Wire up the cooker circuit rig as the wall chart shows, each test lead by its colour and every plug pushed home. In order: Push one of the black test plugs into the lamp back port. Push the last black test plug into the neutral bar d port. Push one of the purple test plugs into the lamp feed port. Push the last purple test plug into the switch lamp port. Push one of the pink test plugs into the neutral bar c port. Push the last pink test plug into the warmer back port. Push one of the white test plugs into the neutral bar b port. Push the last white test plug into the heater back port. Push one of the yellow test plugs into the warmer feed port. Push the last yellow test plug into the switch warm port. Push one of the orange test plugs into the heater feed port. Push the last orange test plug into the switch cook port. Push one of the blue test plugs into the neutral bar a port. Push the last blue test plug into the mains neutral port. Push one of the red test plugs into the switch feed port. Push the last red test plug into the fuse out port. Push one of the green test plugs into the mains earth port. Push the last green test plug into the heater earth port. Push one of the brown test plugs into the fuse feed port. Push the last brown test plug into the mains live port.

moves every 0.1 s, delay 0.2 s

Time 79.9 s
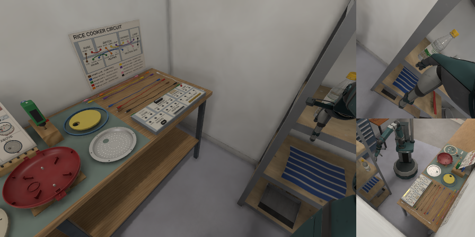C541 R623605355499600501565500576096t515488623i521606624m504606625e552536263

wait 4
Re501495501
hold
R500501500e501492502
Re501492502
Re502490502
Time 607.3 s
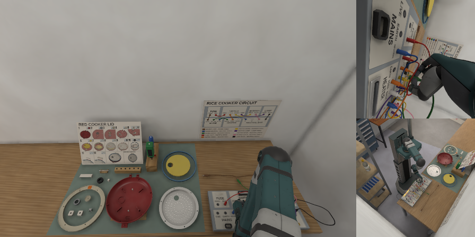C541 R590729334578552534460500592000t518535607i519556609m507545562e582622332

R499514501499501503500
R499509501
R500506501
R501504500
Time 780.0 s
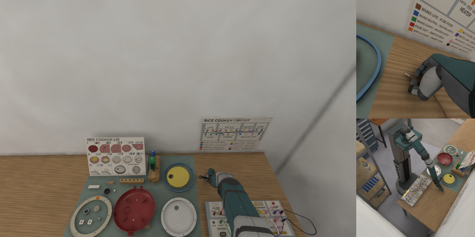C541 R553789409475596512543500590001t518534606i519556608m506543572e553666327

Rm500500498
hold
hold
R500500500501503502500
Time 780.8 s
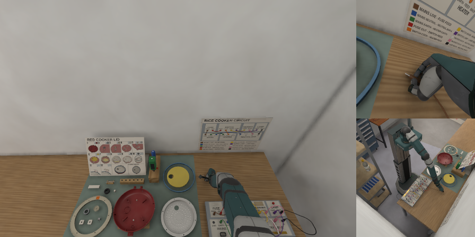C541 R553789409472595516548500588000t518534606i519556608m507543569e553666327

R501502499508512511500
R500502499509511511500
R500502499510511511500
R500502499510510511500
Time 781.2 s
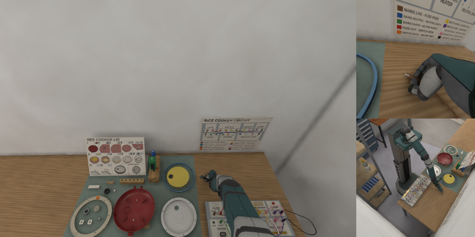C541 R553789409462587531563500578000t518534606i519556608m507543569e553669325

R500502499510509510500
R500502499508506508500
R500501499505504505500
R500501499503502503500
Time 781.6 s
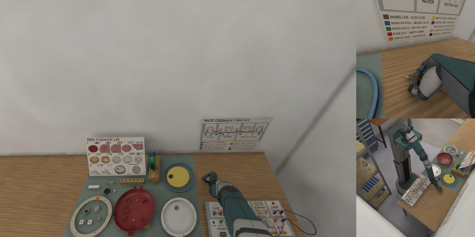C541 R553789410455575548573500568000t518534606i519556608m507543569e552675320

R500501500
hold
hold
Rt500504499i501495498
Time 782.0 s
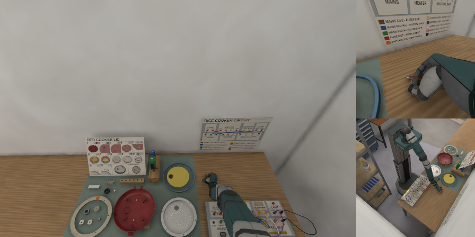C541 R553789410454572552575500566000t518534606i519556608m507543569e552676319

Rt501510495i502490494
Rt502517490i504483489m500501498
Rt502521487i504480486m500500497
Rm500500497
Rm500500497
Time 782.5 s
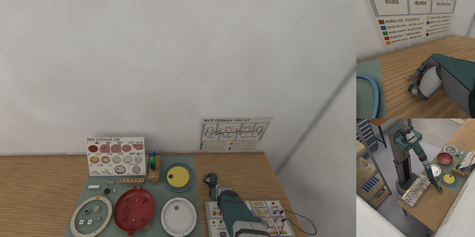C541 R553789410454572552575500566000t518534606i519556608m507544568e552676319

hold
Rm500501498
hold
hold
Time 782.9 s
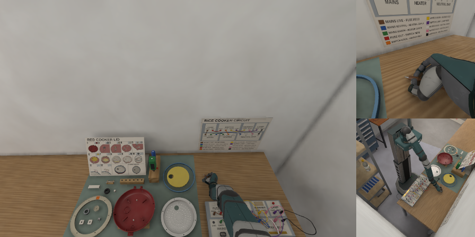C541 R553789410454572552575500566001t518534607i519555608m507545563e552676319

hold
R499500500
R498493499500498498500
R497486498500496496500
R493483496500493492500t502519488i504482487m500500499
R489486492500490488500t502521486i504480485
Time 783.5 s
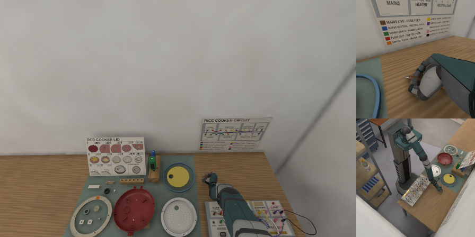C541 R552786409455573551574498568001t518534607i519555609m507545563e553671323

R487487490500488485500
R487488489500487485500
R486488490500487485500
R486488490500487485500
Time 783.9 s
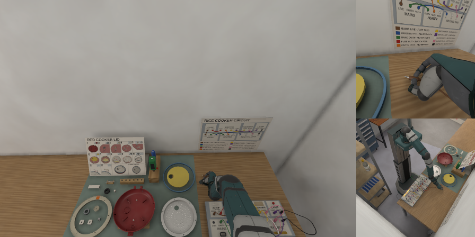C541 R548781405462581545560484578001t518535607i519555609m507545562e551661330

R486488489500487485500
R486488489500487485500
R486489490500487485500
R487489490501487485500
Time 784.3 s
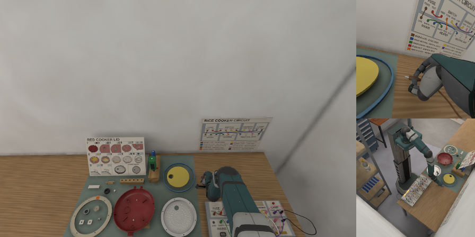C541 R543776400474588539540473588000t518535607i519555609m507545562e548653334

R487491488501488486500t502519488i504481486
R488492487501488486500t501516491i503485489m500501499
R489494486501488485500t501511494i502488493
R489495485501487485500t501510494i502490493
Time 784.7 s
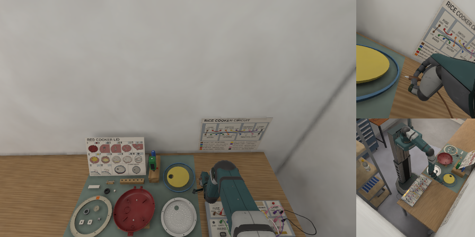C541 R539772395487592537517466592001t518535607i519555609m507545562e545647336

R490496484502488485500m500500501
R491497484502488485500
R491498484502488485500
R491497484502488485500
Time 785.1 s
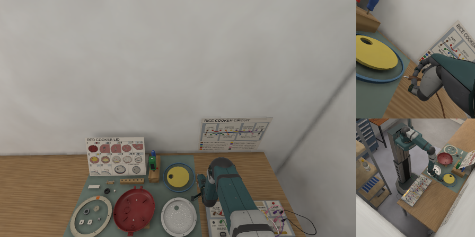C541 R536770389501593538492463592001t518534606i521555609m507546562e542644337

R491497483502488485500t502511494i500489492
R491498483502488485500i500488492
R491498484503488485500t502512494
R491497484503488485500t501510495i502490494
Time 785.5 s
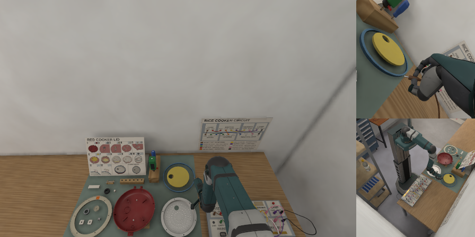C541 R533769382514590542468464588001t518534606i519555608m507546563e538643337

R491497483503488485500
R492498483503488485500
R492499483503488485500
R492498482504488485500
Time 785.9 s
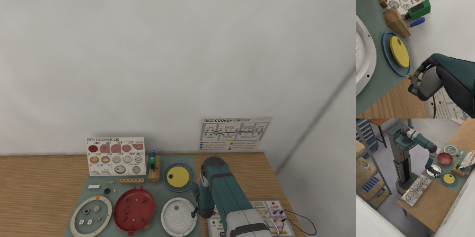C541 R530768375525583549446470579001t518534606i519555609m507546563e534642337

R495498479504488485500
R499499475504489484500
R505499468504490484500
R511500461504491484500
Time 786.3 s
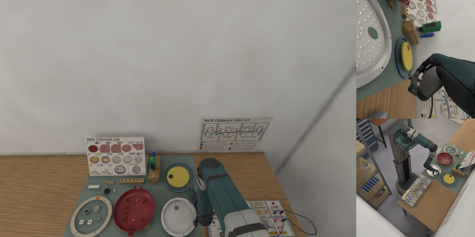C541 R528767367534574559428481566001t518534606i519555609m507546563e530644336

R515501457504492485500t501511495i503489493
R517502457504494486500t501513493i503487491
R521502462503498489500t501515492i503485490
R525502468502501492500t502517490i504484488
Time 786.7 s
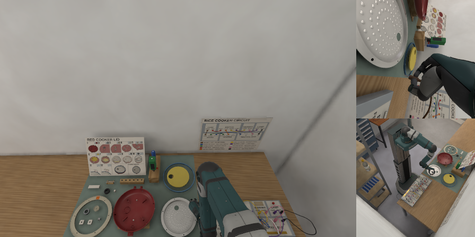C541 R533766350541562567418494556001t518534607i518555609m507546563e531650334

R528503476502505495500i504484489
R529503482501507497500t501513493i502487491m500500499
R529503486500509499500t500510495i502490493
R527503488500509500500t501510495
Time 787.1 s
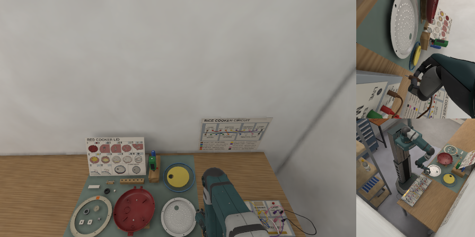C541 R544767339550556566420500560001t518534607i519555609m507546562e539656332

R523503491500508500500
R518502493500506500500
R511501496500504500500
hold
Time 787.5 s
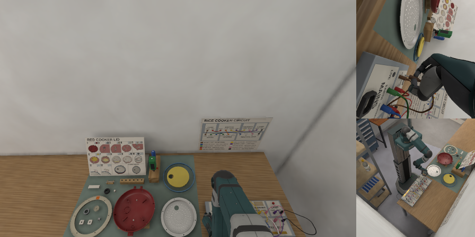C541 R554768335557557560428500569001t518534607i519555608m507546562e547659331

hold
hold
hold
R499507500502499498500
R498514500503497497500
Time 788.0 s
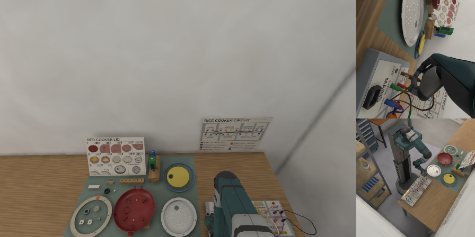C541 R555768334558557559429500570001t518534607i519555608m507546562e548659331

R498514499503497497500
R498510499503498498500
R499507499
R500504500
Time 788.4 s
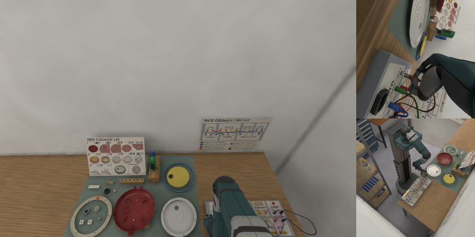C541 R554773334558551563427500568001t518534607i519555608m507546562e547666327

R500502500
R500502499
hold
R500501498
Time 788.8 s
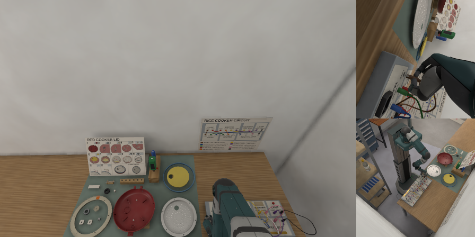C541 R554775334558551563426500568001t518534607i519555608m507546562e547667327

R499501497m500500501
R499501497t501511495i503489493
R500501497t501513493i503487491
R500501498t500510495i502490494
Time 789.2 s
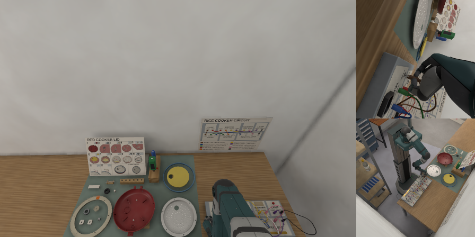C541 R554775333558551563426500568001t518534606i519555608m507545562e547667326

R500501499
R500502500t501512494i503488492
R501502501t501514492i503486490
R501502501t502516491i504484489
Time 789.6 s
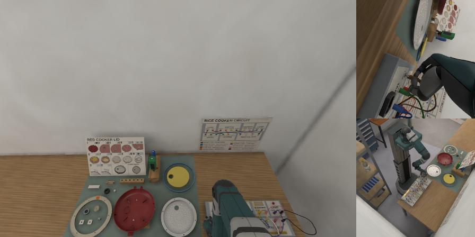C541 R554775333558551564426499568001t517535606i519555608m507546562e547668326

Rt502518489i504482487
Rt503520488i505481486
Rt502518489i504482487
Rt503520488i505481486
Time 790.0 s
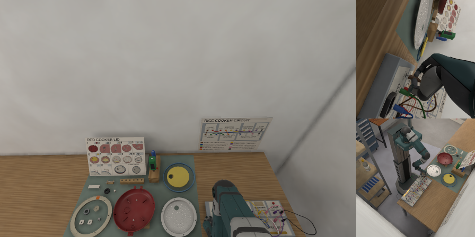C541 R554776333558551563426500568001t517535606i519555608m507546562e547668326

Rt503520487i505480484
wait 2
R500501500498501502500
R500501500495502504500
R501501500494503505500
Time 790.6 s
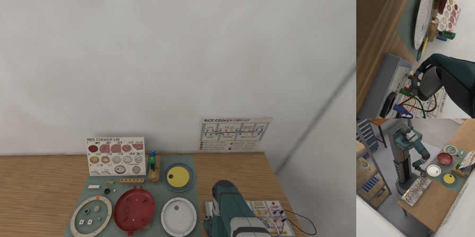C541 R554776333558552563427499568001t517535606i519555609m507546562e547668326

R501501500495503505500
R500501499495503505500
R500501498495503505500
R500503498496502503500
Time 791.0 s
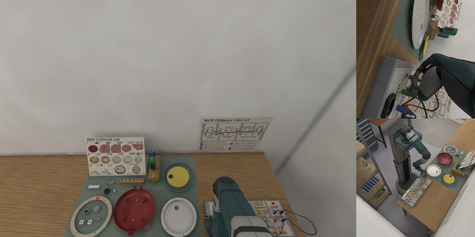C541 R554776333556561556430500571000t517535606i519555609m507546562e548664328

R500506497
R500508497
R500509497
R500509498
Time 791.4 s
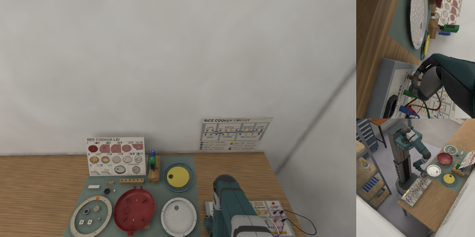C541 R554778333556564553431500572000t517535606i518556609m507546563e548663329

R500507498
R500505498
R500503498
R500501499
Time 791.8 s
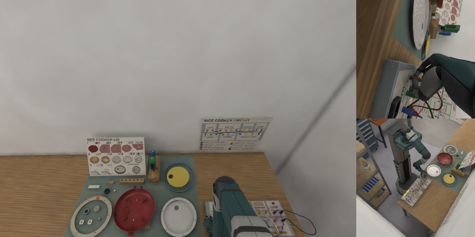C541 R554779333555564553431500572000t516535606i518556609m507546563e548664328

R500500499
R501499499
R501498499
hold
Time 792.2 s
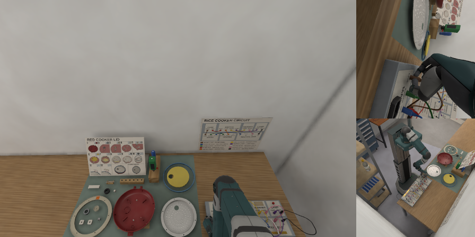C541 R554779333556564553431500572000t516535606i518556609m507546563e548664328

hold
Rt503516491i504484489
R500500499t501506497i501494497
Rt500499500i500501500
Rt500496501i500503500
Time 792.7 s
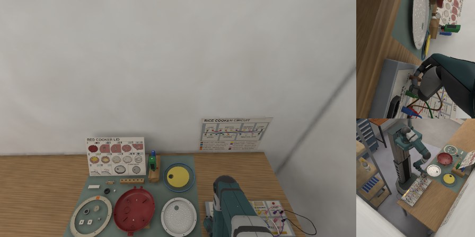C541 R554779333556564553431500572000t517535606i518556609m507546563e548664328

Rt500494501i500505499
R499499499t500490500i499511499m500499505
R495496494500498500500t501495500i499509499m500499506
R490490490500496500500t501498500i499505500m500500506
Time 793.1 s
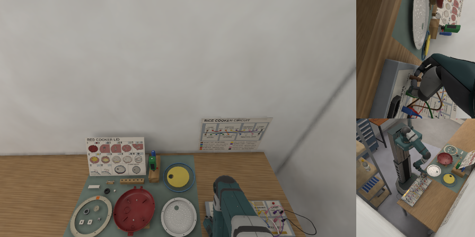C541 R554779333556564553431500572009t517529607i518562608m507545564e548664328

R489480489500496500500m500500506
R491471491500497500500t500501500i500499500m500499505
R495463496501498500500m500499504
R498458499
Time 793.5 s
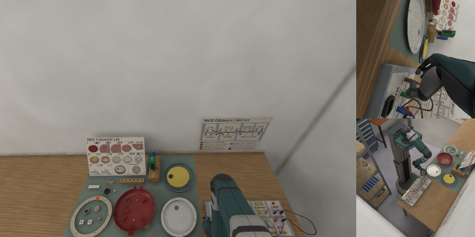C541 R550771329553564555427500569013t517527607i517567608m507544572e544660331

R501455501500501500500
R504455501499502501500m500500501
R510456503498506503500
R516459505497510506500
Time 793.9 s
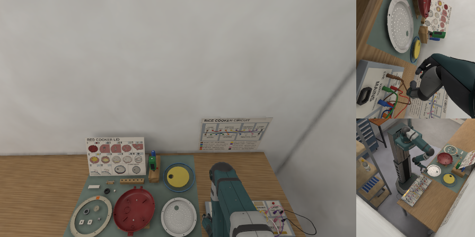C541 R550753328552565555428500569012t517528607i517567608m507544574e544646337

R521468506496514507500
R524478505495515508500
R525485505495516508500
R525487505496516509500
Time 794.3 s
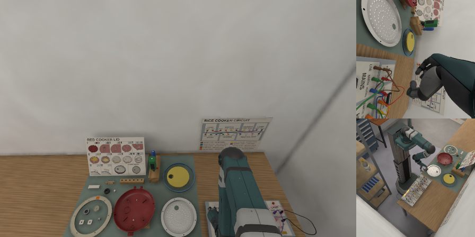C541 R557740330554573541441498581012t517528607i517567608m507544574e553628340

R525488505496516509500
R525488505496516509500
R525489506496515508500
R525489505496515508500
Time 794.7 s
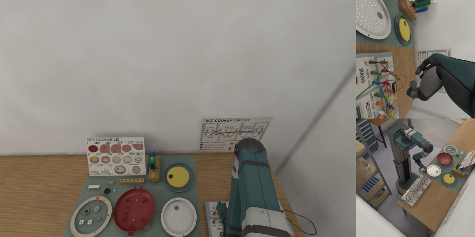C541 R567735331551582524461497592012t517528607i517567608m507544574e565614338

R524489504496515508500
R521490504497513508500
R516492503498510505500
R510495502499506503500
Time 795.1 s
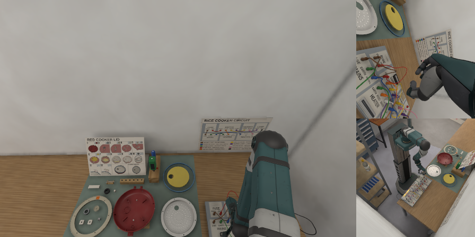C541 R576731333545589510481498598012t517528607i517567608m507544574e574602333

R505498501
hold
hold
hold
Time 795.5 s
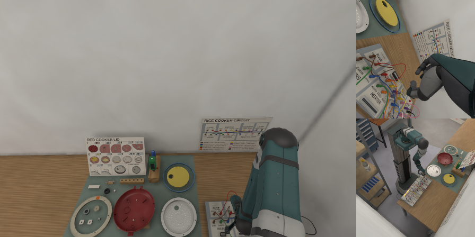C541 R579730333543590507486499599012t517528607i517567608m507544574e576599332

hold
hold
hold
hold
